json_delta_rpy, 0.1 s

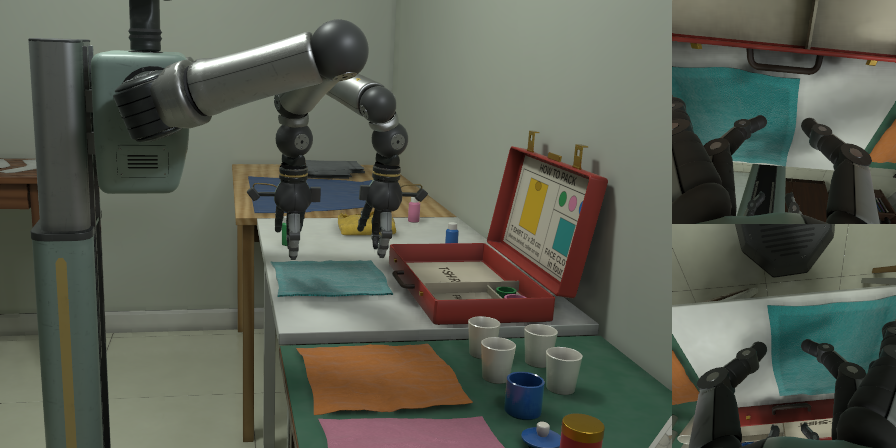R 350 -84 887, 0 4 -100, 5 100 4, 40, tips 0 -30 145, 23 102 129, 0 28 146, -23 103 129. L 539 -96 888, -5 3 -100, -5 -100 -3, 40, tips 0 30 145, 23 -103 129, 0 -28 146, -23 -103 129. Base. Camera 129 -1606 1312, 20 95 -24, 98 -20 3

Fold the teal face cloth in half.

{"right": {"position": {"x": -1.1, "y": -1.7, "z": -12.6}, "grip": 0.29, "thumb": {"thumb_x": 0.0, "thumb_y": 3.3, "thumb_z": 0.8}, "middle": {"middle_x": 0.0, "middle_y": -2.1, "middle_z": 0.1}}, "left": {"position": {"x": 0.9, "y": -2.2, "z": -12.7}, "grip": 0.29, "thumb": {"thumb_x": 0.0, "thumb_y": -2.7, "thumb_z": 0.0}, "middle": {"middle_x": 0.0, "middle_y": 1.9, "middle_z": -0.1}}}
